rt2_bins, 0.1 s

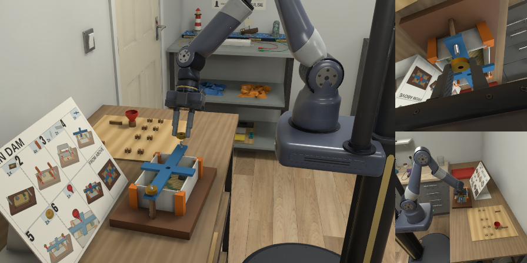R 449 211 986, 1 51 -86, -100 3 1, 29. Base. Camera 161 1254 1492, 20 -89 -42, -97 -22 1

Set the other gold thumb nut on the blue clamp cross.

0 128 127 127 128 128 128 254 128 128 128
